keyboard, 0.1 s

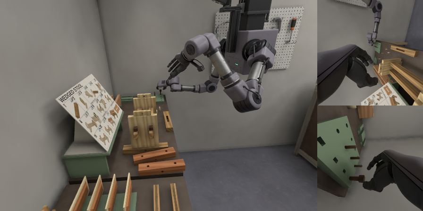R -5 513 1574, -12 63 77, -98 -20 2, 23, tips 15 20 125, 23 72 125, 5 43 74, -11 40 66, -27 38 59. L 58 211 849, -68 70 22, -31 0 -95, 46, tips 15 -16 124, 23 -77 125, 5 -77 125, -14 -78 122, -35 -78 109. Base. Camera 1416, -2 40 91, 100 5 0

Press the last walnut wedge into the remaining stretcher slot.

R> a1 f7 w8 L> x1
